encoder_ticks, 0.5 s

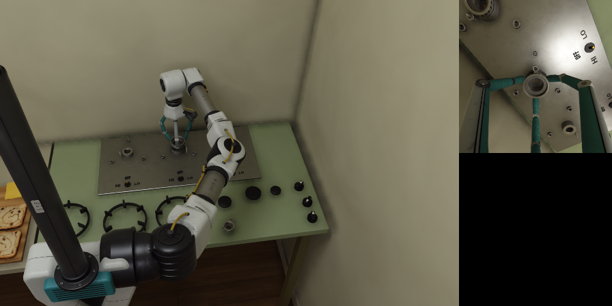R joints 80 32 -64 54 -111 99 80, 701 -241 56, 0 0 -100, -46 89 0, 54, tips 0 -32 198, 29 17 199, -29 18 199. Torso joints 338. Base. Camera -444 -243 1227, 66 -12 -74, -15 -99 3
2961,2408,1323,2657,788,3174,2964,54,0,-32,198,29,17,199,-29,18,199,338,0,0,2048

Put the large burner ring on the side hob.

2948,2408,1323,2657,788,3159,2963,38,0,-15,194,3,2,191,-4,3,191,338,0,0,2048
